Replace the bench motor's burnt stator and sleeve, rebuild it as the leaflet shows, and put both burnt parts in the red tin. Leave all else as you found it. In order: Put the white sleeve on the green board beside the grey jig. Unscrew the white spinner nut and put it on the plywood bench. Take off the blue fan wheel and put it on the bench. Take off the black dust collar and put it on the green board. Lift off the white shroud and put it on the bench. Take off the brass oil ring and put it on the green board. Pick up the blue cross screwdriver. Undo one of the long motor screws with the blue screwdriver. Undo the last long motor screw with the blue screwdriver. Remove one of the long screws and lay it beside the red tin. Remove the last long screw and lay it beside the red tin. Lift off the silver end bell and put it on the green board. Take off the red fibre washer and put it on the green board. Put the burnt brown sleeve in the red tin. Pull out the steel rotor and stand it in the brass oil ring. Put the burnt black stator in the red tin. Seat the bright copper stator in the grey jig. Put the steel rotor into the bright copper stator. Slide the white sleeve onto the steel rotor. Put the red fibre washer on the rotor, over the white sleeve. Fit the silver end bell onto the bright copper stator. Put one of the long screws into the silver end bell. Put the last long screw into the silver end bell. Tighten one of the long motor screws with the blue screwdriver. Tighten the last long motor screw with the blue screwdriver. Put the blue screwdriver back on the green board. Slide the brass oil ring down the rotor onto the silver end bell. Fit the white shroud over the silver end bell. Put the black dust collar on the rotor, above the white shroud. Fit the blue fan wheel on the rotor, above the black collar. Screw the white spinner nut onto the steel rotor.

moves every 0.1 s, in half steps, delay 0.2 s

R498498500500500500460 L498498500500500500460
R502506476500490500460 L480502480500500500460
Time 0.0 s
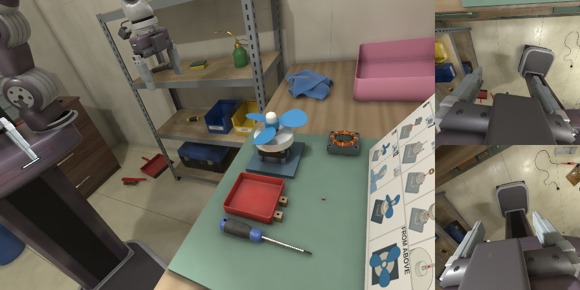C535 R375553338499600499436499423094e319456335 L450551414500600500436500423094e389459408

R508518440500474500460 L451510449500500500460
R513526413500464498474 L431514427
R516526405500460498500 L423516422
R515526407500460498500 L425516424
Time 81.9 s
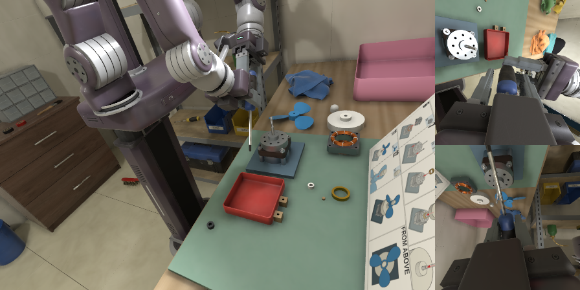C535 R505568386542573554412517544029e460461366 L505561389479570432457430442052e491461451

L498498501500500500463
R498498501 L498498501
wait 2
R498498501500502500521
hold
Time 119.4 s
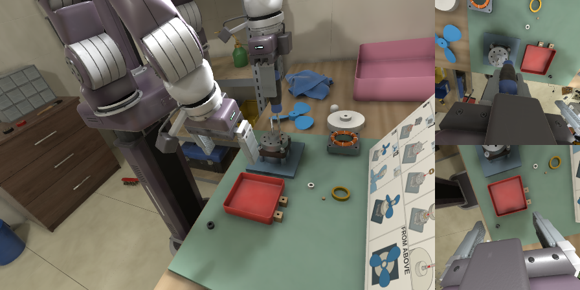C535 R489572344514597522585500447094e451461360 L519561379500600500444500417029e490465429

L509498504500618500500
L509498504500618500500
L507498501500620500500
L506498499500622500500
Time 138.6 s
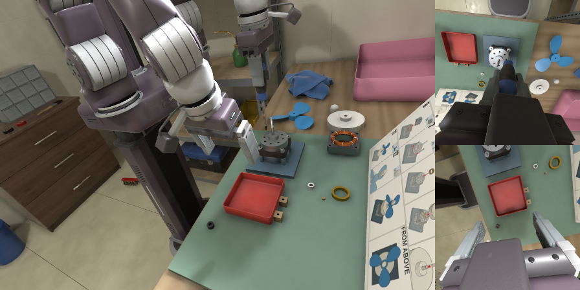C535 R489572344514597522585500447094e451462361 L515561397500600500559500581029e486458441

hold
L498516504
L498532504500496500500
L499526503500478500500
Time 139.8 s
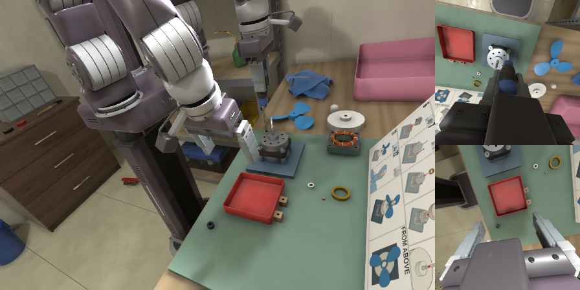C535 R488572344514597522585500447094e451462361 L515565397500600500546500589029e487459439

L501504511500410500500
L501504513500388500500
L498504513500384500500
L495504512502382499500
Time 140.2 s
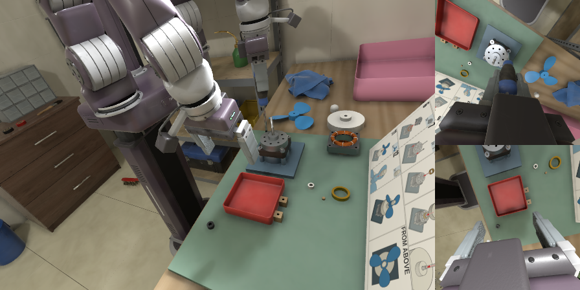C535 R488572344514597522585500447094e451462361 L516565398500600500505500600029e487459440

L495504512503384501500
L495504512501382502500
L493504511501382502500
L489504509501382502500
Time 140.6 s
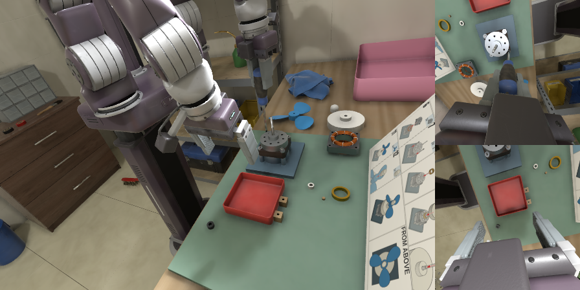C535 R488572344514597522585500447094e451462361 L515565400500600500428501570029e487458441

L488504507503382501500
Re502500499 L490504506501382502500e495508503
L490504503501384502500
L489504501501382502500
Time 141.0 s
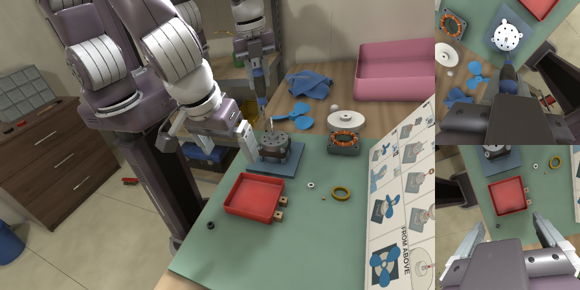C535 R488572344514597522585500447094e451462361 L513565401501600500400501492029e486458442

L491504500499382503500
L492504498499382503500
L494504497499384503500
L495504496501384502500
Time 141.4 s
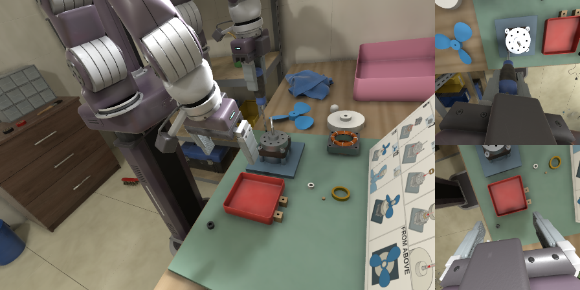C535 R488572344514597522585500447094e451461361 L512565400501600500441500419029e485458442

L495504496499382503500
L497504495498382501500
L500504496498382501500
L502504496498382501500
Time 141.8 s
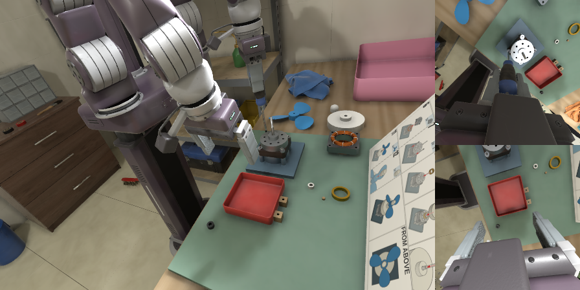C535 R488572344514597522585500447094e451461361 L511565399500600500521500402029e485459441

L502502496500392500500
L502486499500436500500
L499472503500492500500
L497474506498552501500
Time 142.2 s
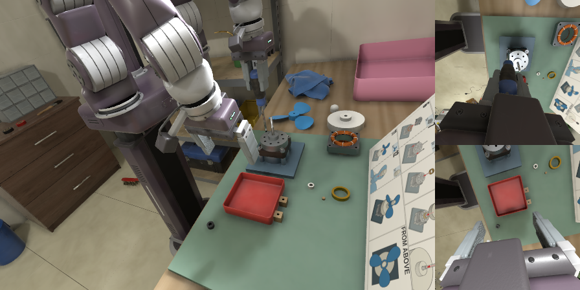C535 R489573344514597522585500447094e451461361 L512565397500600500584500446029e485459440

L493488508500594500500
L496496509500616500500
L497498511500620500500
L499498510501620502500
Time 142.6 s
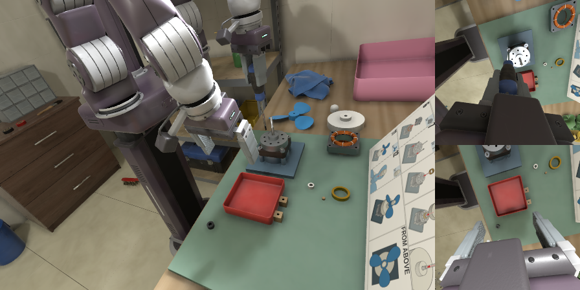C535 R488572344514597522585500447094e451461361 L511561398500600500553500415029e484457442

L500498512501620502500
L501498511500620500500
L503498510499620498500
L505498509500620500500
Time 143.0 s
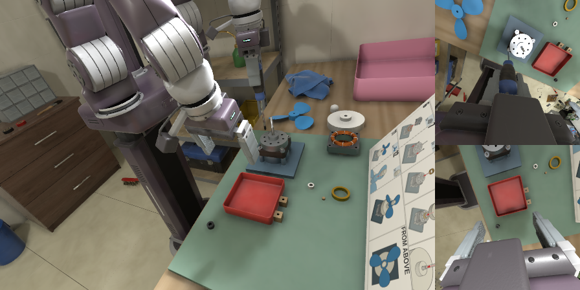C535 R489572344514597522585500447094e451461361 L512561400499600500468500405029e484457443

L506498506500620500500
L509498504500620500500
L508498502499620498500
L507498501499620498500
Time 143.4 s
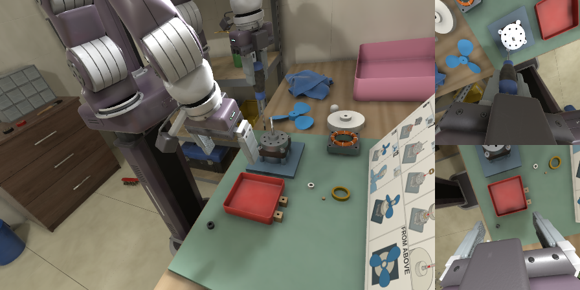C535 R489572344514597522585500447094e451461361 L513561401499600500407500464029e484457444

L506498499499620498500
L506498499500620500500
L505498497500620500500
L503498494500620500500
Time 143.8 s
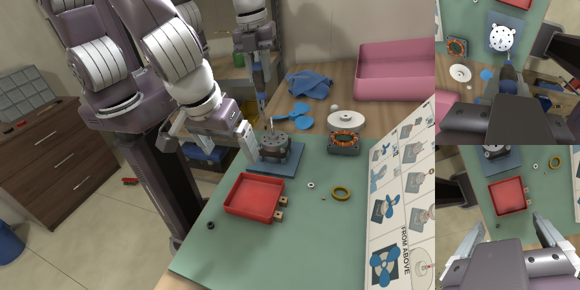C535 R489572344514597522585500447094e451461361 L515561400500600500412500548029e485457444

L501498493499620498500
L499498494499620498500
L497498495500620500500
L494498494498620501500
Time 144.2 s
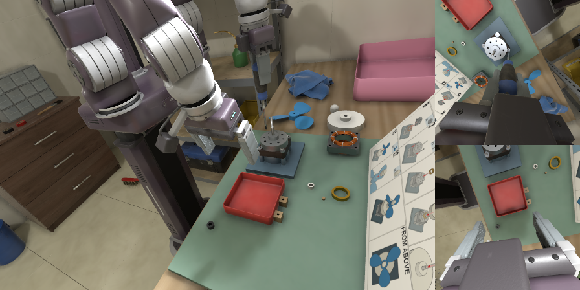C535 R489572344514597522585500447094e451461361 L516561399500600500482500598029e485458442

L494498494498612501500
L496498498498570501500
L498498501500528500500
hold
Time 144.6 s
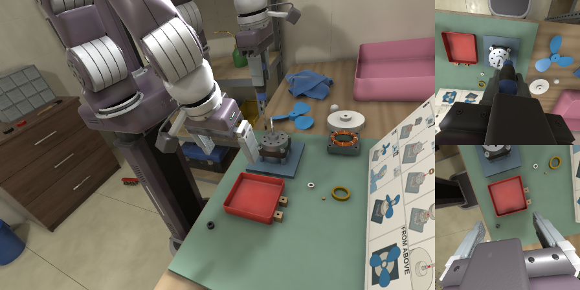C535 R489572344514597522585500447094e451461361 L515561397500600500559500581029e485458442

hold
L499516503
L499530503500496500500
L500524504500478500500
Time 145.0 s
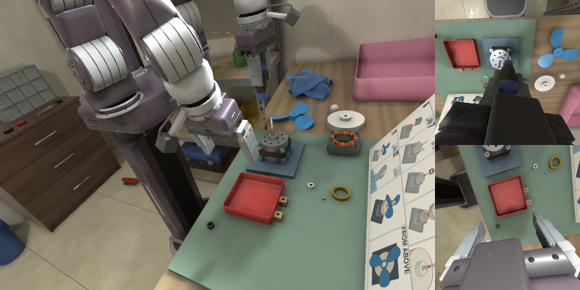C535 R489572344514597522585500447094e451461361 L515561397500600500563500577029e485458441

L502508503500460500500
L500504504499468498500
hold
hold
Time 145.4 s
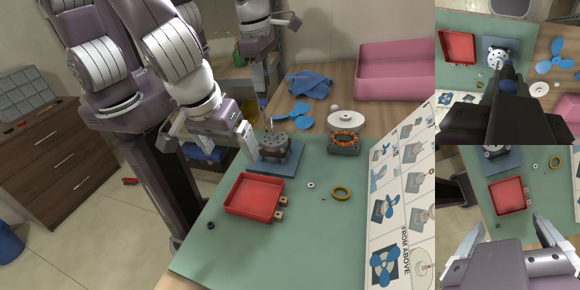C535 R488572344514597522585500447094e451461361 L515565397500600500547500588029e487460440

L501504502500498500500
hold
L500504504500492500500
L501504506499454498500
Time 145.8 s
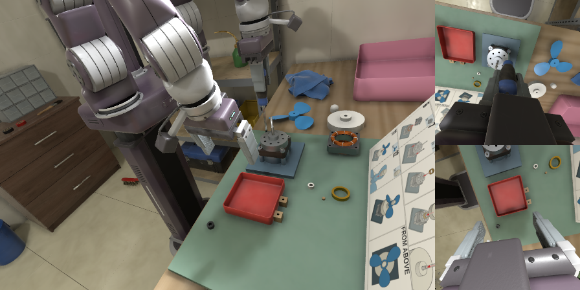C535 R488572344514597522585500447094e451461361 L515565397500600500546500589029e487460440

L501504511499410498500
L501504511500388500500
L500504512502384499500
L497504511502382499500
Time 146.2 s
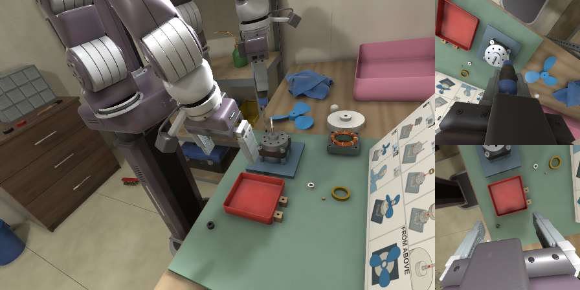C535 R488572344514597522585500447094e451461361 L516565399500600499494501600029e487460441

L497504511502384499500
L495504512502382499500
L494504510502382499500
L492504509502384499500
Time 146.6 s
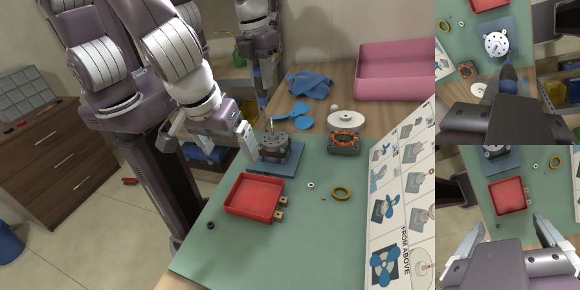C535 R488572344514597522585500447094e451461361 L515565400500600499421500561029e486459442

L491504508503382501500
L491504505501382502500
L491504505501384502500
L490504503501384502500
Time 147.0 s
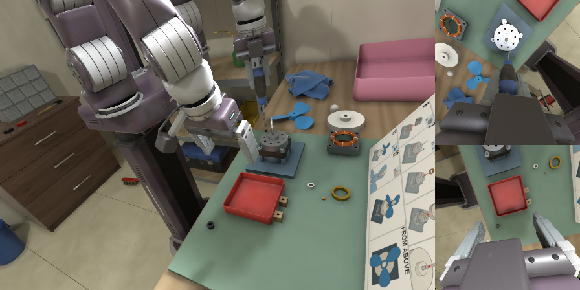C535 R488572344514597522585500447094e451461361 L514565401501600500400501492029e486458442

L491504500501382502500
L492504498501382502500
L492504498501382502500
L494504497500384500500
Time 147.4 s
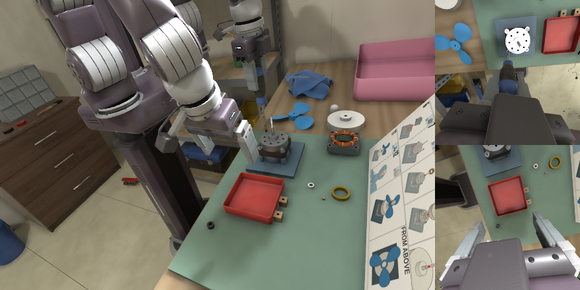C535 R488572344514597522585500447094e451461361 L512565400500600500440500420029e485458442

L496504498500382500500
L498504497499382503500
L500504496499382503500
L502504496500382500500
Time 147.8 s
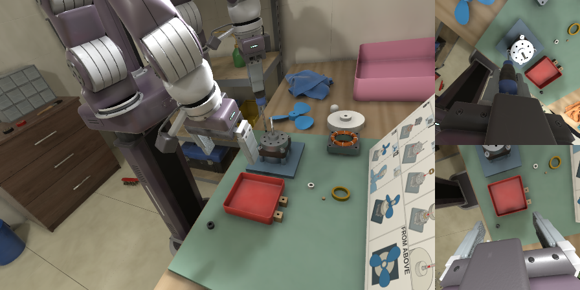C535 R488572344514597522585500447094e451461361 L511565398500600500531500405029e485459441

L502500496500392500500
L502486499500434500500
L499472503500490500500
L497474506498552501500
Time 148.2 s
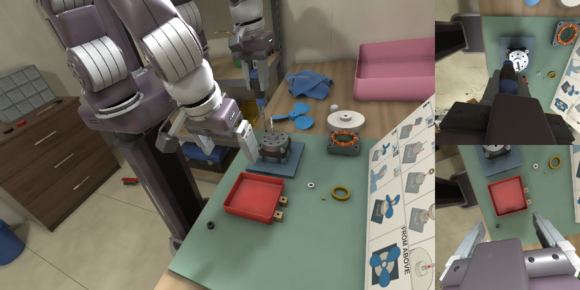C535 R489573344514597522585500447094e451461361 L512565397500600500584500445029e485459440

L493488508500596500500
L494498510500616500500
L497498511500620500500
L500498512500618500500
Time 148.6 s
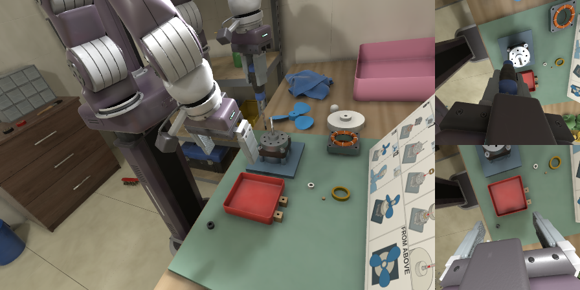C535 R488572344514597522585500447094e451461361 L511561398500600500543500410029e484457443

L501498511500618500500
L501498511501620502500
L502498508502622499500
L504498507500620500500
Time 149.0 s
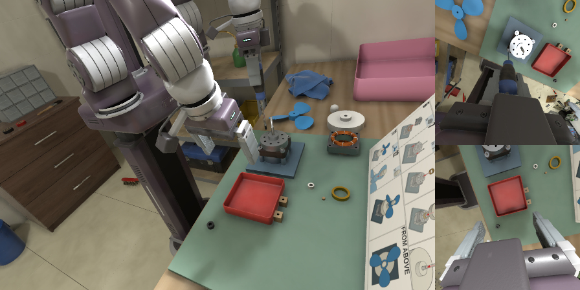C535 R489572344514597522585500447094e451461361 L512561400500600500469500405029e484457443

L506498506500620500500
L507498505500620500500
L506498503500620500500
L507498501499620498500
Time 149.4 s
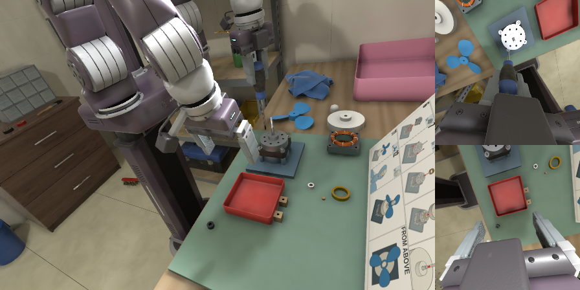C535 R489572344514597522585500447094e451461361 L513561401500600500407500464029e484457444

L506498499499620498500
L505498497500620500500
L504498495500620500500
L503498494499618498500
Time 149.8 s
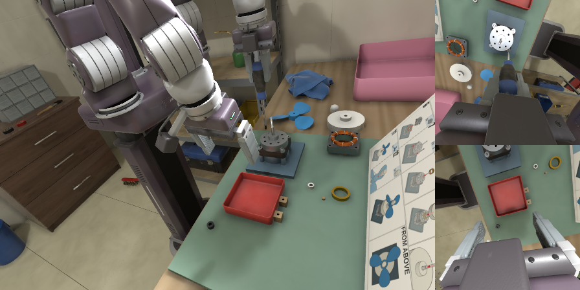C535 R489572344514597522585500447094e451461361 L515561400500600500413500549029e485457443

L502498495497620499500
L499498494498620501500
L497498495500622500500
L494498494500620500500
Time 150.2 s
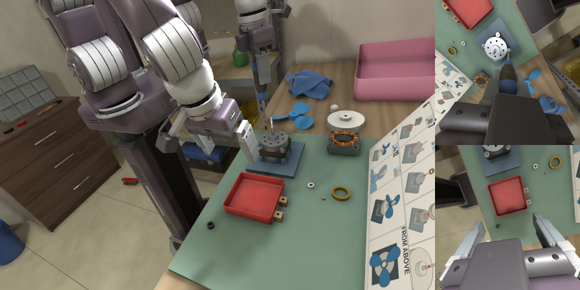C535 R489572344514597522585500447094e451461361 L515561399500600500493500600029e486458442

L495498496500610500500
L496498498498570501500
hold
hold
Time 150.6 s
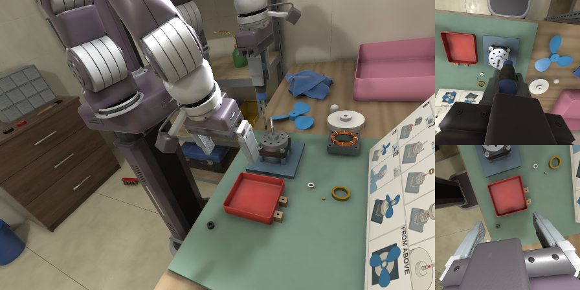C535 R489572344514597522585500447094e451461361 L515561397500600500559500581029e485458441

L498498504500500500500
L499500503
L499516503
L500530504500496500500
L501522506500478500500
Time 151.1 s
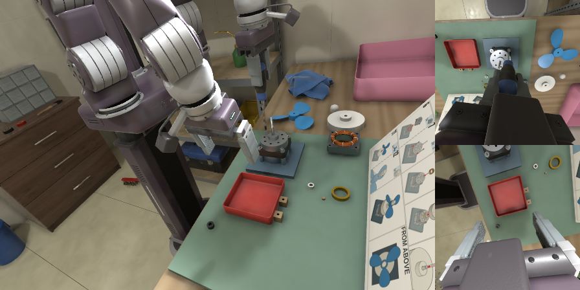C535 R489572344514597522585500447094e451461361 L515561397500600500563500577029e486458441

L501506506499460498500
L498504505501468497500
hold
L500504504500498500500
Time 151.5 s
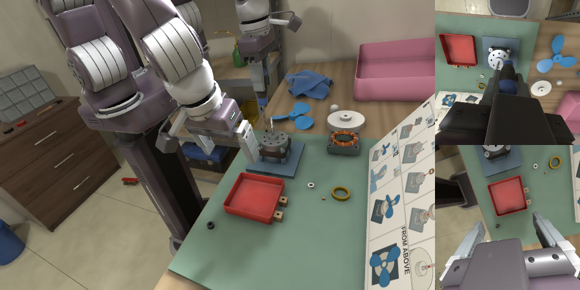C535 R489572344514597522585500447094e451461361 L515565398500600499551501586029e487459440

hold
hold
L501504506502452499500
L501504511502404499500
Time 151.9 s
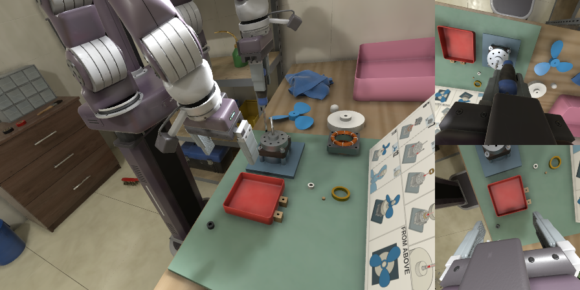C535 R488572344514597522585500447094e451461361 L515565398500600499547501589029e487459440

L501504513502384499500
L500504512502384499500
L498504513503384501500
L495504512503382501500
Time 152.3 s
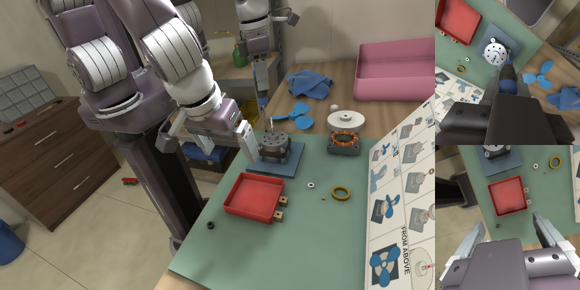C535 R488572344514597522585500447094e451461361 L515565399500600499494501600029e487459441

L493504511503382501500
L493504511503384501500
L492504509503382501500
L491504508503382501500
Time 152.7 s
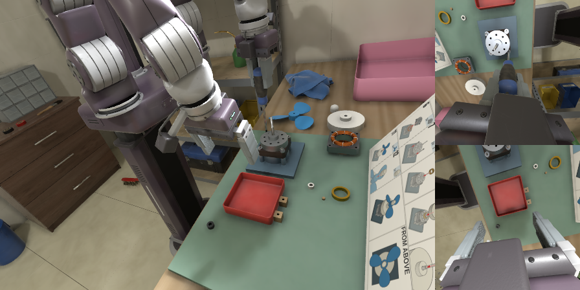C535 R488572344514597522585500447094e451461361 L515565400500600499421501562029e486459442

L490504506501384502500
L489504504501382502500
L489504501501384502500
L491504500501384502500
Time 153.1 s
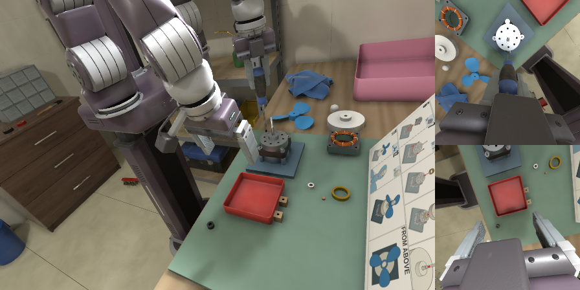C535 R488572344514597522585500447094e451461361 L513565401501600499402501481029e485458442

L493504499499384503500
L494504497499382503500
L495504496501382502500
L495504496501382502500
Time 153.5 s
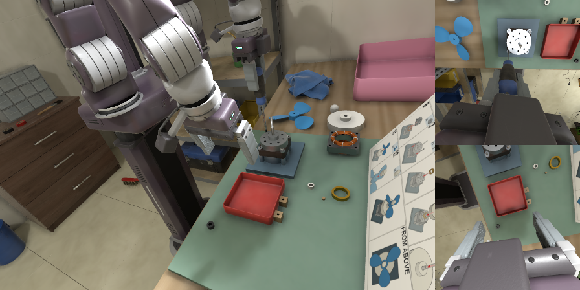C535 R488572344514597522585500447094e451461361 L512565400501600500458500409029e485458442

L498504497498384501500
L500504496498384501500
L502504496498382501500
L502500496500390500500
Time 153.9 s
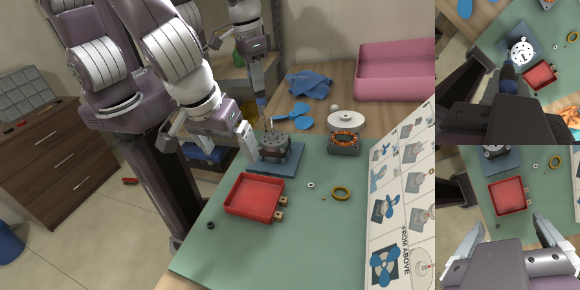C535 R488572344514597522585500447094e451461361 L511565399500600500531500405029e485458441

L502486499500436500500
L499472503500490500500
L497474506498552501500
L493486508500596500500
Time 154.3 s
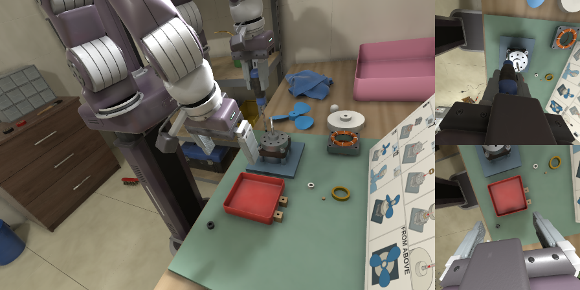C535 R489573344514597522585500447094e451461361 L512564397500600500585500447029e485459440

L494496510500614500500
L498498508500618500500
L500500509500618500500
L500498509500620500500
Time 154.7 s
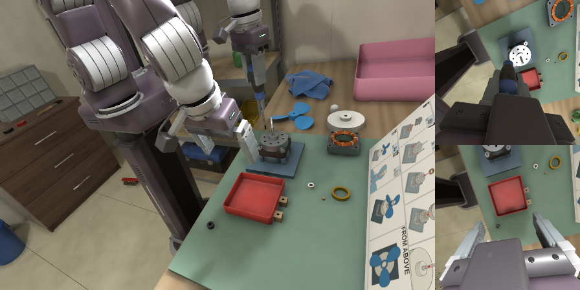C535 R488572344514597522585500447094e451461361 L511561399500600500533500406029e484457443

L501498511500620500500
L501498511500620500500
L505498509502620499500
L506498506502620499500
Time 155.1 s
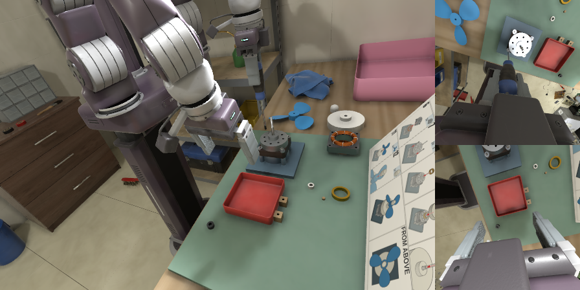C535 R489572344514597522585500447094e451461361 L512561400500600500458500409029e484457444

L506498503500620500500
L506498503500620500500
L507498501500620500500
L506498499500620500500
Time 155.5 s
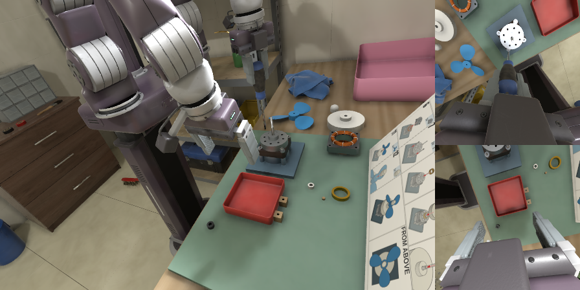C535 R489572344514597522585500447094e451461361 L513561401500600500403500474029e484457444

L505498497499620498500
L504498495497620499500
L502498496500620500500
L502498495500620500500
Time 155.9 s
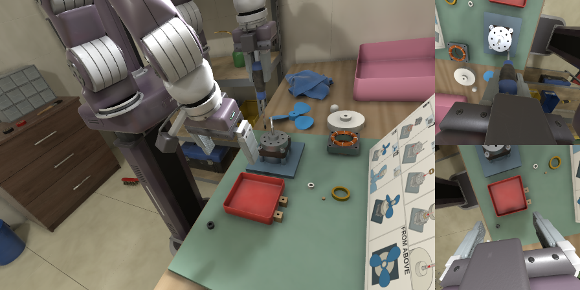C535 R489572344514597522585500447094e451461361 L515561400500600500425500567029e485457443

L499498494500620500500
L497498495498620501500
L497498495498620501500
L495498496497612499500
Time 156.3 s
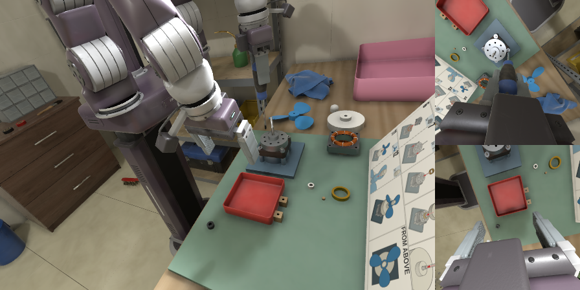C535 R489572344514597522585500447094e451461361 L515561399500600501493499600029e485458442

L496498498499570498500
L497498502500526500500
hold
hold
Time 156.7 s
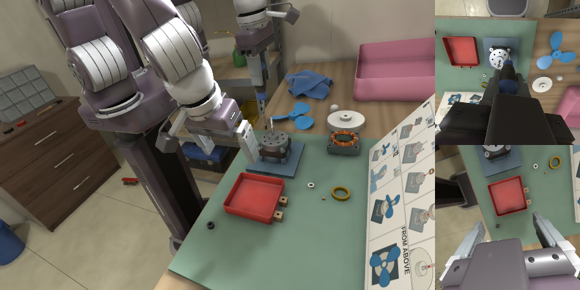C535 R489572344514597522585500447094e451461361 L515561397501600500562500579029e485458442

L498516501500502500500
L498530501500498500500
L499524503500478500500
L500508504500458500500
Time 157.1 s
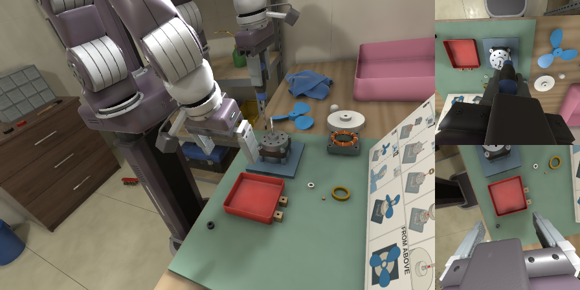C535 R489572344514597522585500447094e451461361 L515562397500600500564500577029e486458441

L500504504500468500500
L499504503500486500500
hold
hold
